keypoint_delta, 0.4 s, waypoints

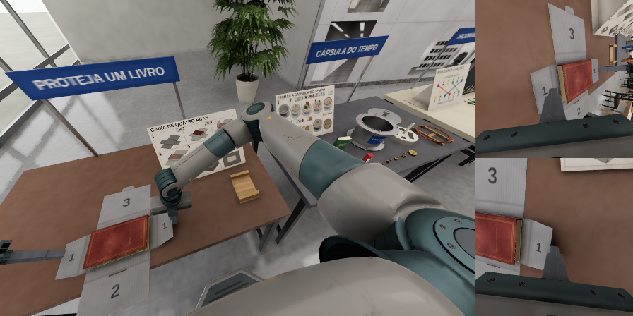R -257 659 251, -20 98 -7, 92 21 33, 0. L -619 637 123, 63 74 22, 70 -67 25, 0. Base. Camera 689, 0 74 67, 100 0 0

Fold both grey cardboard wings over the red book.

R519498507421455472422474473 L497500499503497501497503499 B500500500
